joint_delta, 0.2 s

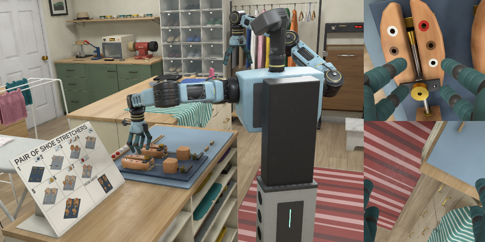R joints 127 -17 -109 27 133 -109 -45, 463 57 1296, 1 1 -100, 0 100 1, 112, tips 19 -66 131, 19 66 131, -19 66 131, -19 -66 131. L joints 74 134 -93 115 -87 75 -57, 141 579 986, -2 0 -100, 79 -62 -1, 37, tips 19 26 131, 19 -27 131, -19 -27 131, -19 27 131. Torso joints 756. Base. Camera -1408 498 1605, 95 -7 -31, -9 -99 -5

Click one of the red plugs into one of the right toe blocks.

Ri500500500m500500500r500500500 L507412503315507532151492t500497500i500506499m500505499r500494500 B500500500
